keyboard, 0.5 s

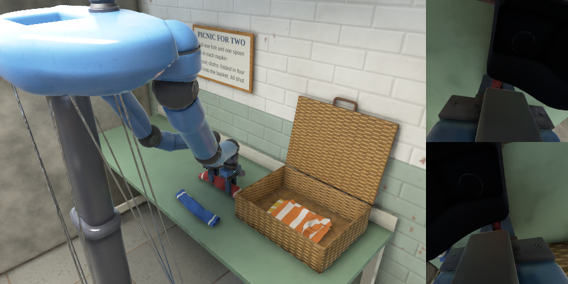R 57 930 1279, 0 100 -1, 74 1 67, 19. L -22 929 1368, 0 100 0, -74 0 -67, 22. Base. Camera 1772, -1 47 88, 100 3 0

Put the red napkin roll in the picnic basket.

R> r38 s1 x2 L> r37 x2
